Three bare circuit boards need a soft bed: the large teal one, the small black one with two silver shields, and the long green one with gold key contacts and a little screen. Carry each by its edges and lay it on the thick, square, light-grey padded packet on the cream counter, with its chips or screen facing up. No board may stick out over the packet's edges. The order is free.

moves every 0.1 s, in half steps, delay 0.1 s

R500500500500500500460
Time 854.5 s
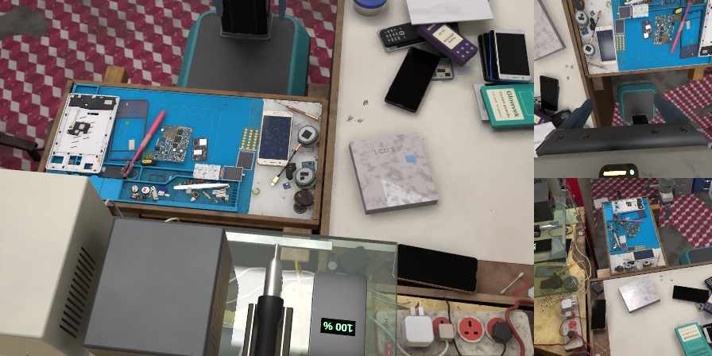C562 R485715450500600501401500510110e472592516

R495508493500498500460
R488522481500496500460
R476542467500492500460
R467560452500488500460
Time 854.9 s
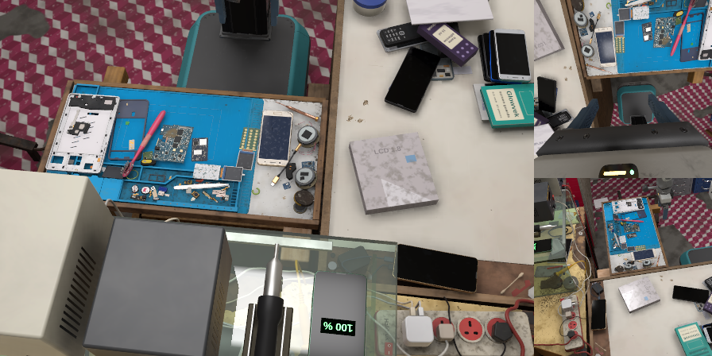C562 R484717448500600501400500509090e472594513

R461570441500486500462
R460574439498486500500
R458576438498486500500
R458576438498486500500
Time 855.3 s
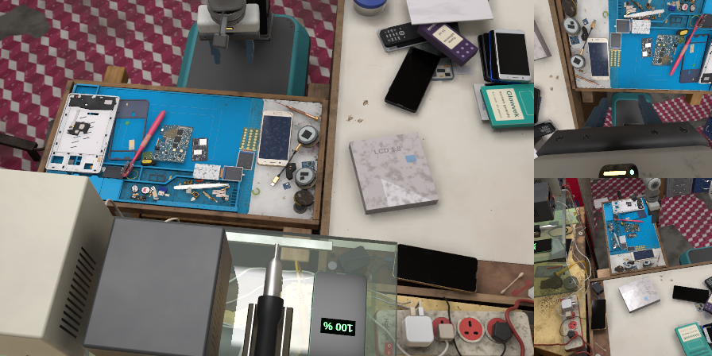C562 R476731436500600501400500499054e469604498

R458576436500486502500
R458574436500484502500
R460574439498484500500
R458576438498482500500
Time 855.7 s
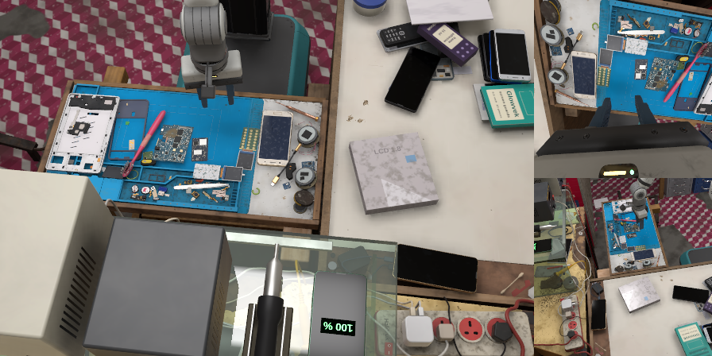C562 R466750421500600501401500486043e465619482

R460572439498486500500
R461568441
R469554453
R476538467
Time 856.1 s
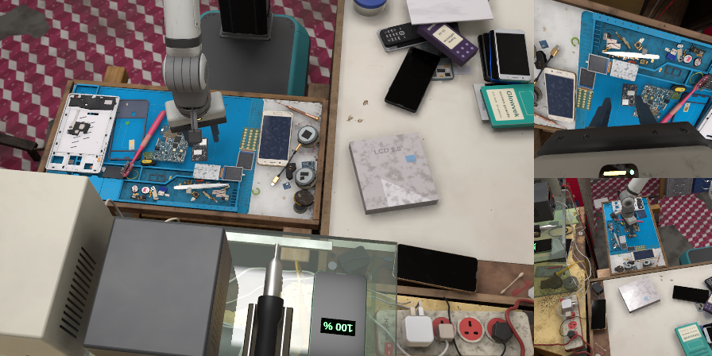C562 R457766408501600501402501479043e460636471

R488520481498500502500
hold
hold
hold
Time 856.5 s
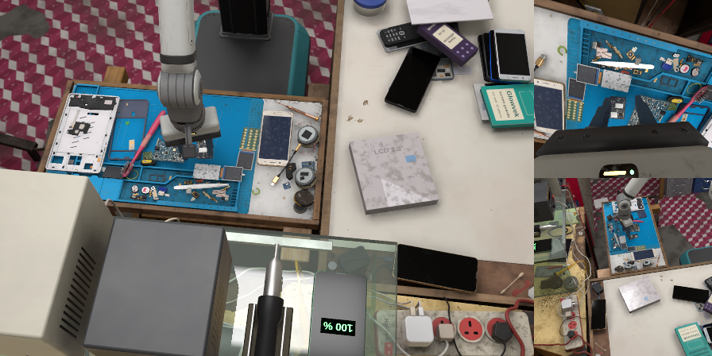C562 R455770404500600500402500479043e458643467

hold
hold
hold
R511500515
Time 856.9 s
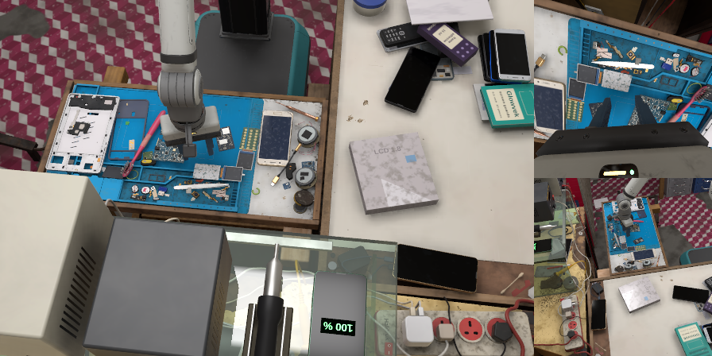C562 R455770404500600500402500479043e458643467

R522502531500498500500
R532502543
R537504548500498500500
R539504551
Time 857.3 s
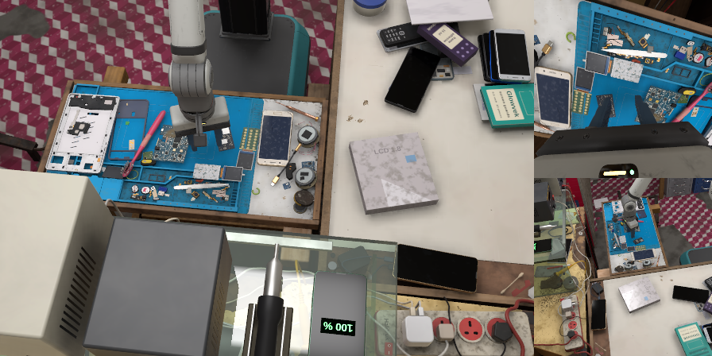C562 R460770411500600500403500478043e460639469

R537504548500498500500
R526508534
R512516519
R505522507
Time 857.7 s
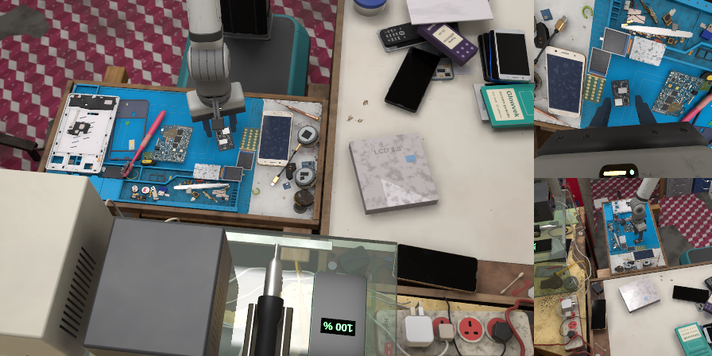C562 R467772420500600499403500477043e465635471

R502522502
R500520500
R500518500
R500516500
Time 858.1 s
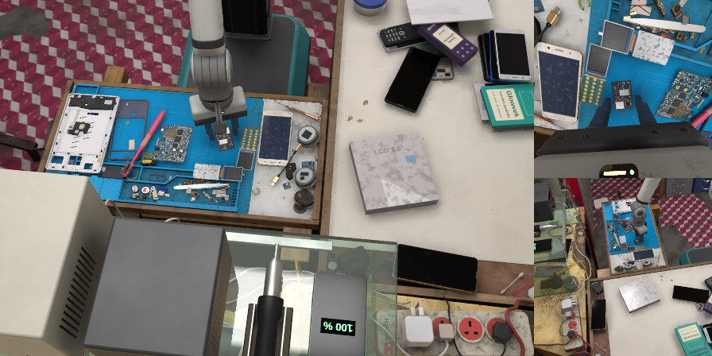C562 R467776421500600500403500477043e465638469

R500512500
R500506500500498500500
hold
hold
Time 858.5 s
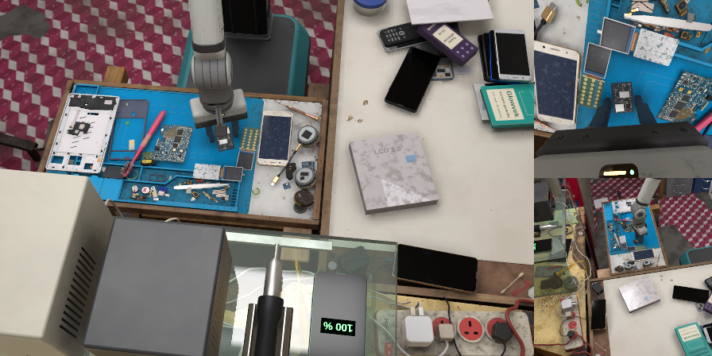C562 R467778421500600500403500476043e465640468

R500502500500500500496
hold
R500502500500500500496
R500502500500500500496
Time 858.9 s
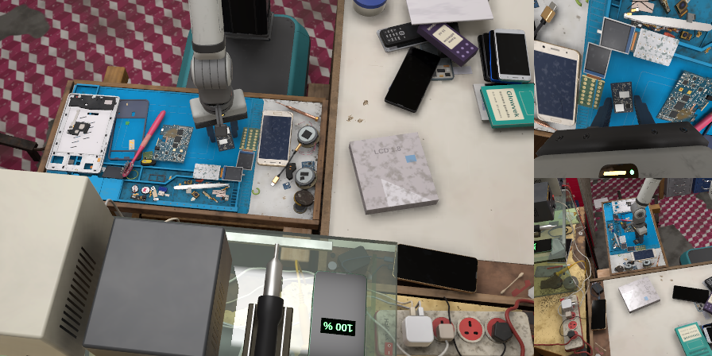C562 R467778421500600500403500476037e465640469

R498502500500500500496
hold
hold
R498494500500500500496
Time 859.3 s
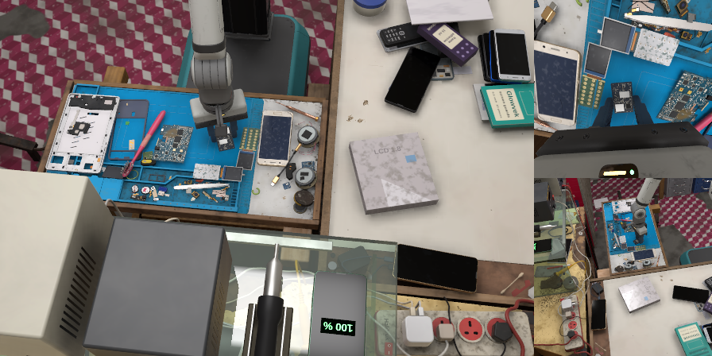C562 R467778421500600500403500476036e465640468

R500486500
R504472499
R513462498
R525458499
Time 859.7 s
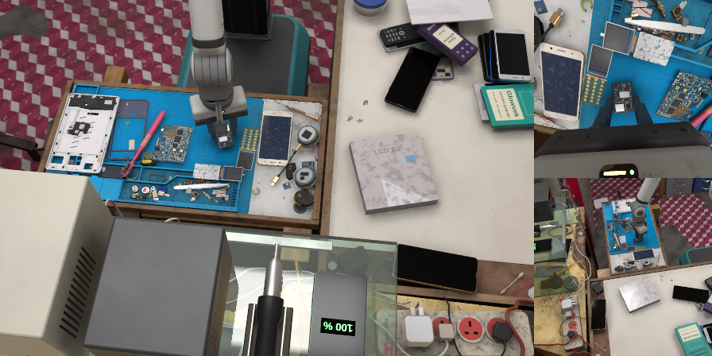C562 R468774420500600500403500476035e466638470

R533460497
R525476497
hold
R500500500
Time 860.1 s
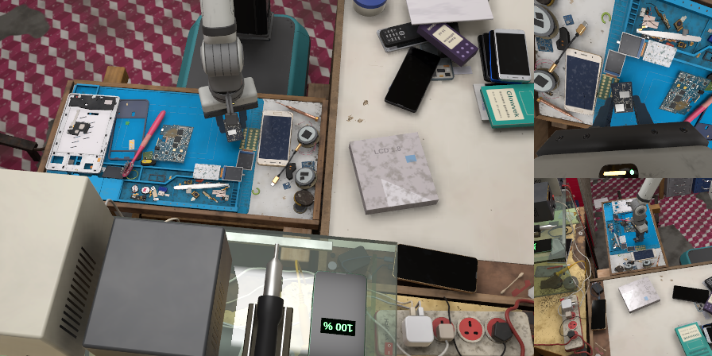C562 R473768420500600500403500476035e469633473

hold
R504498501
R515492499500494500500
R531482498500486500500
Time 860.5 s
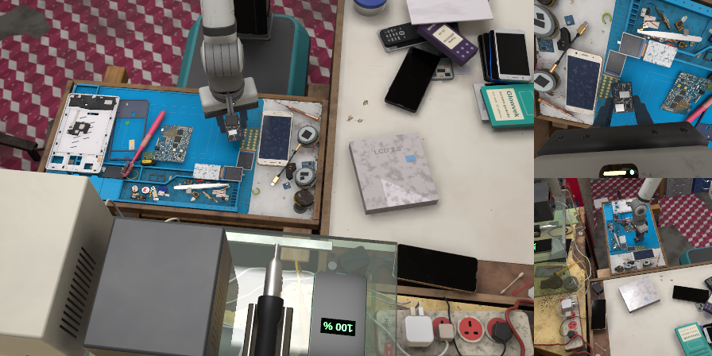C562 R474767420500600500403500475035e469633473

R554472495500476500500
R573466491500468500500
R584468491500466500500
R584474491500466500500
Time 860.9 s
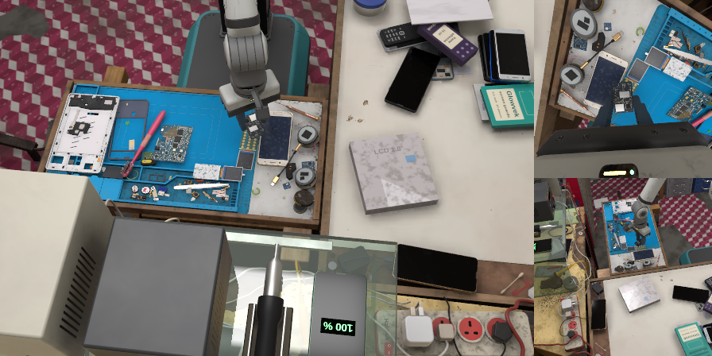C562 R487761418500600500410500457035e475630475

R573484493500466500500
R563492492500464498500
R563496492500464498500
R569498492500464500500
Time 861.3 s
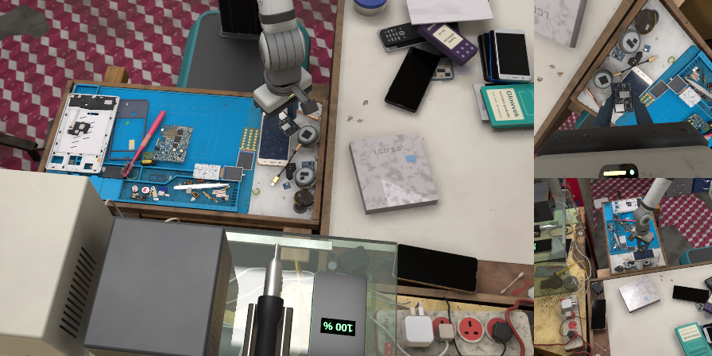C562 R502758417500600500424500434035e484630476

R575498491498462500500
R577498493500462500500
R577500493500464500500
R577500491500464500500
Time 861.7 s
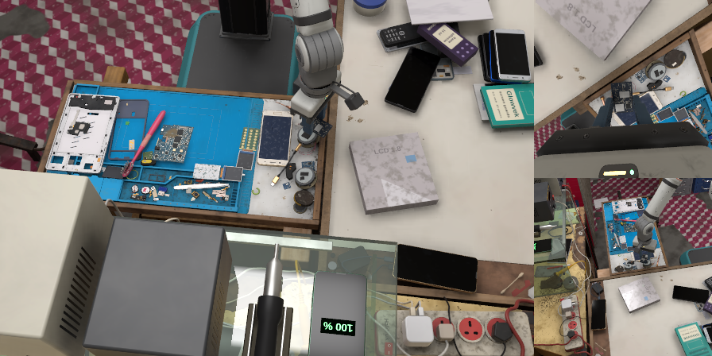C562 R516758415500600500443500418035e493634477

R575500491500464498500
R571500492498464498500
R563502492498464500500
R558504494500462500500
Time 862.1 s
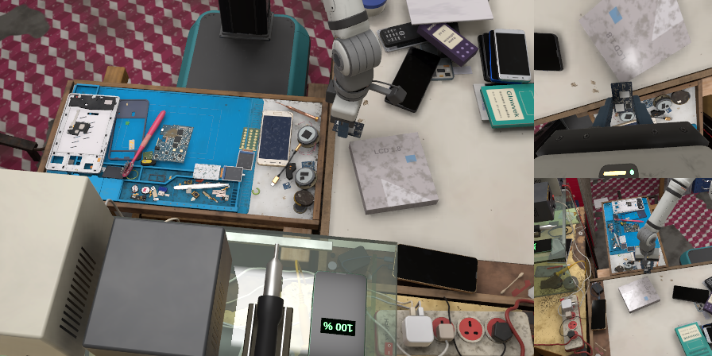C562 R534758413500600500471500404035e502640477

R573508493500464500500
R588512489500466500500
R588518491500466500500
R575520493498468498500
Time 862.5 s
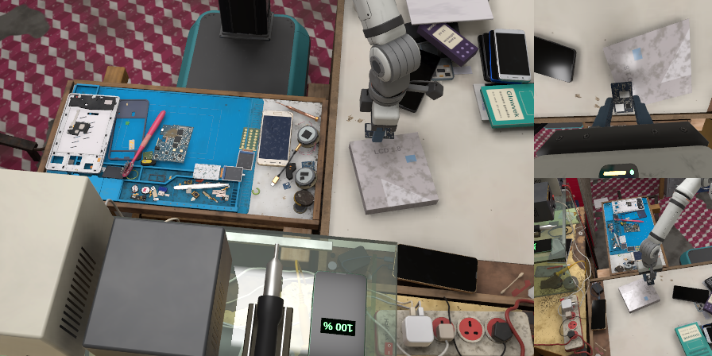C562 R551760411499600501498501400035e510649477

R552516494498476498500
R536510495500484500500
R517504497500492500500
hold
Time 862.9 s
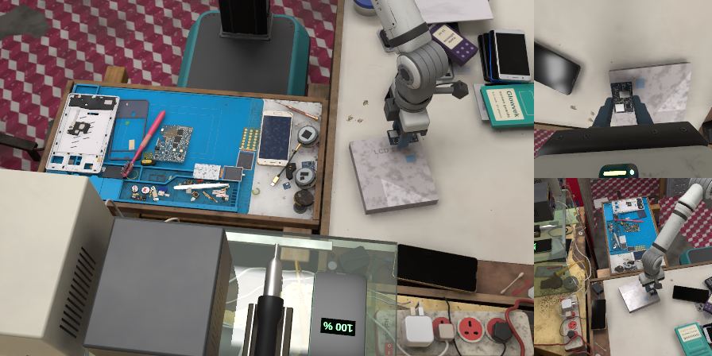C562 R562764410500600501515501401035e516660477

hold
hold
R500516498
R502528498
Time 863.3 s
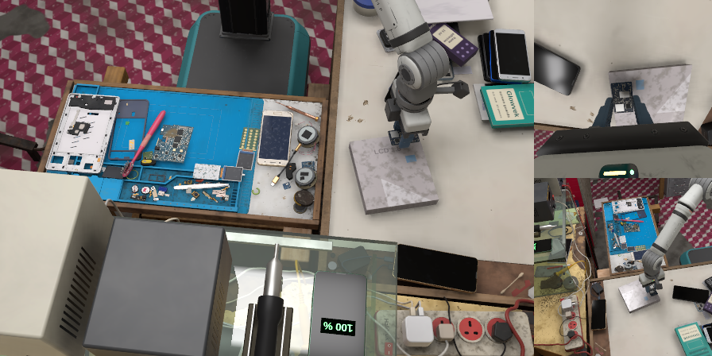C562 R562764410500600500515500401035e517660477

R502530498
R502524498
R500520500
R500516500
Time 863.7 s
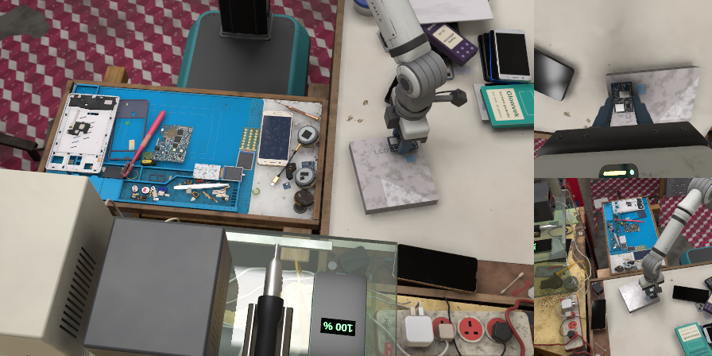C562 R562770409500600500515500401035e517665477

R500508500
hold
hold
R500500500500500500510
R500500500500500500509
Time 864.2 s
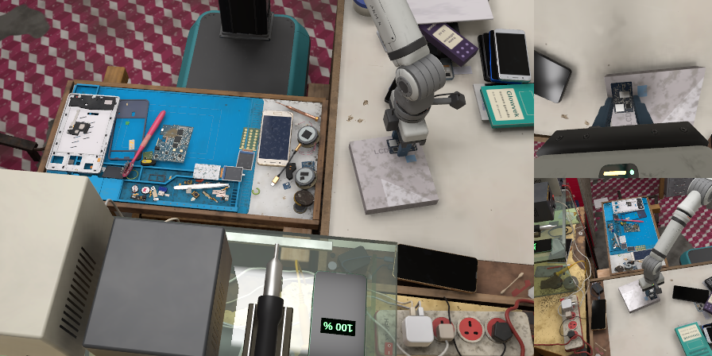C562 R562772409500600500515500401035e517667476

hold
hold
hold
hold
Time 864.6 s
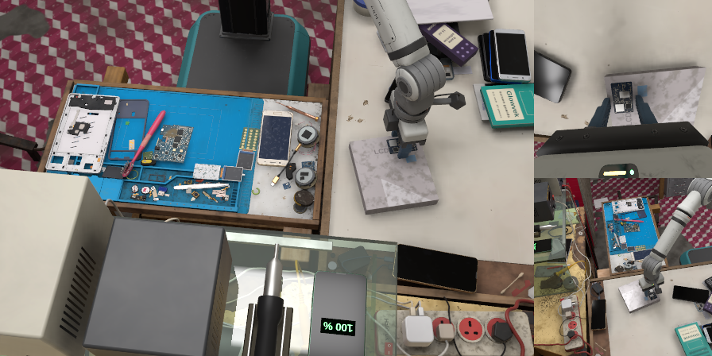C562 R562772409500600500515500401044e517667476

hold
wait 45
R498480500
R496460501500500500535
R482454500498506500500
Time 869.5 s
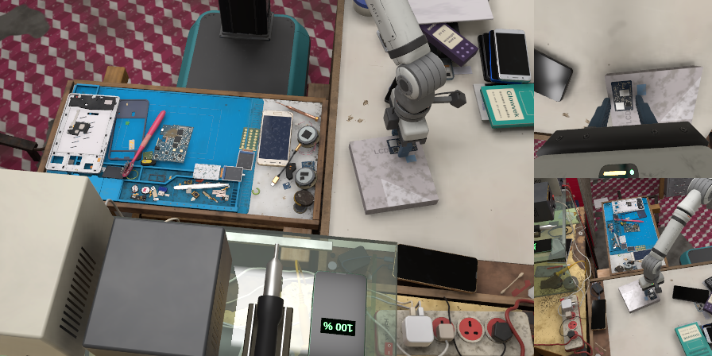C562 R562769409500600500515500401044e517666477

R465462501498516498500
R438468502498526498500
R418472502496532497500
R412478502497530495500
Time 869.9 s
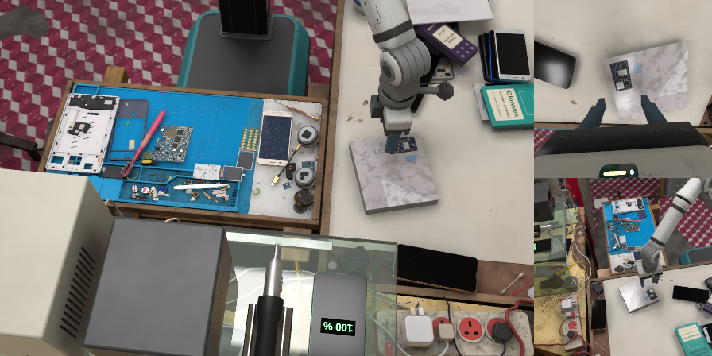C562 R552761410502600498500498400068e512653477

R416484503497530495500
R426492501496532497500
R436496501496534497500
R432498502496536497500
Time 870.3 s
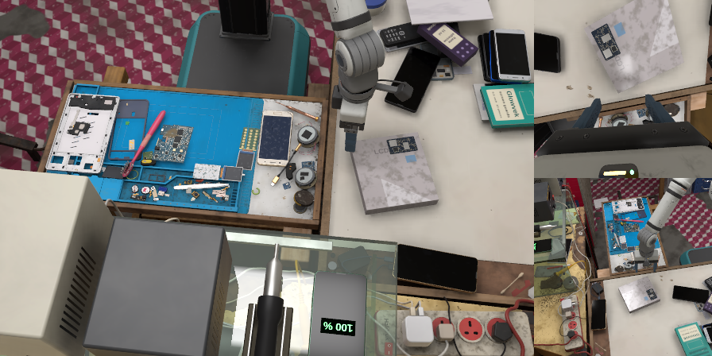C562 R535758410504600495476496403079e502641477

R422498502495538497500
R416498503495536495500
R416498503497536495500
R416498501497538495500
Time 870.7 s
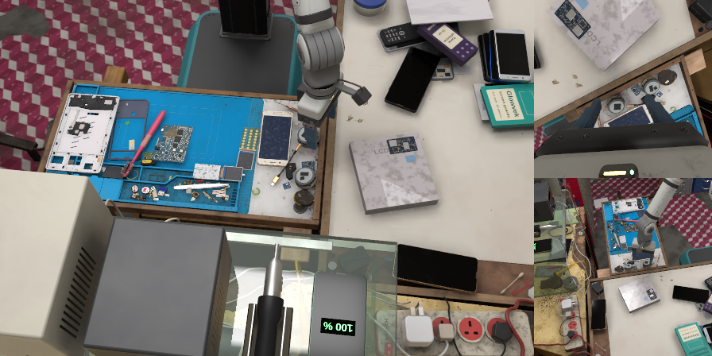C562 R518758410505599490450494414079e494634477

R414500501496538497500
R414498503495536497500
R414500503495536497500
R416500503497536495500
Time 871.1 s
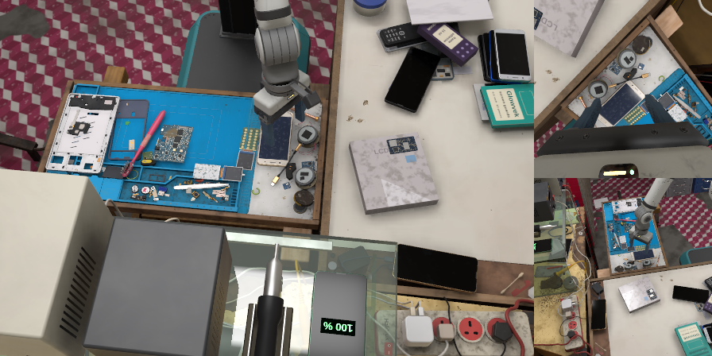C562 R499758411505599485428493431079e483629477

R416498503497536495500
R414498503495536497500
R414498503495538497500
R418500502497538495500
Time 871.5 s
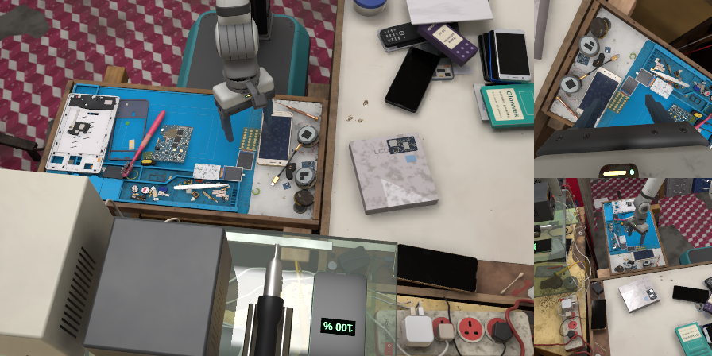C562 R480758411503598480411494454079e473626477

R422502502497536495500
R434502503495536497500
R442504502495536497500
R428514502496534497500
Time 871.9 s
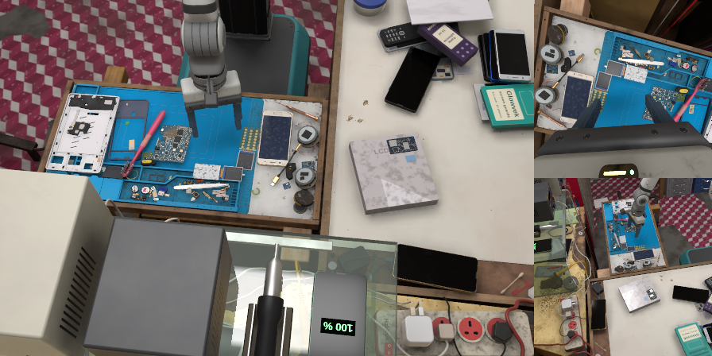C562 R466758411501597477403496478079e464624478

R408526502496532497500
R406534501496530497500
R418536504496530497500
R438532504496524497500
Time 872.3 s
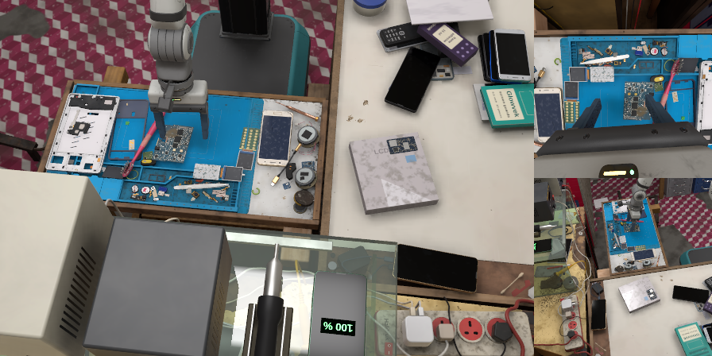C562 R446764412497597474400499505079e454628476

R459522502496516497500
R482510500498508500500
R496502501
hold
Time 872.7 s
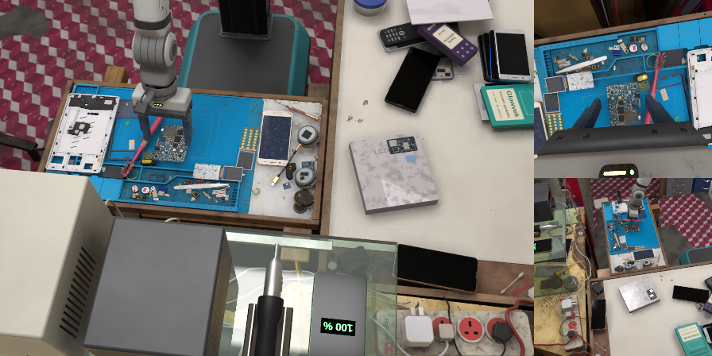C562 R439768412496596473401500516079e448632474

hold
R500512502
R500526502500502500500
R498532502
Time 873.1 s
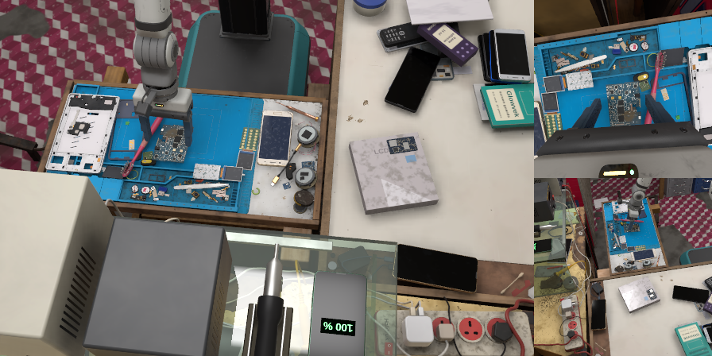C562 R439769412496596473401500516079e448632474

R500528502500500500500
R500522500
R500520500
R500516500
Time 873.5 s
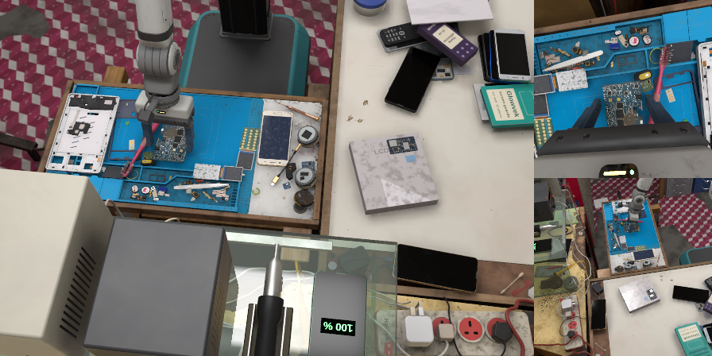C562 R439776412496596473401500516079e448637471

R500512500
hold
hold
R500502500500500500496
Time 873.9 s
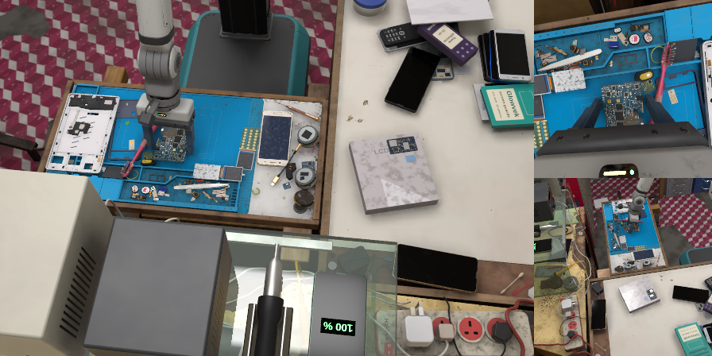C562 R439778412495596473401500516079e448639470

hold
hold
hold
R500502500500500500496
hold
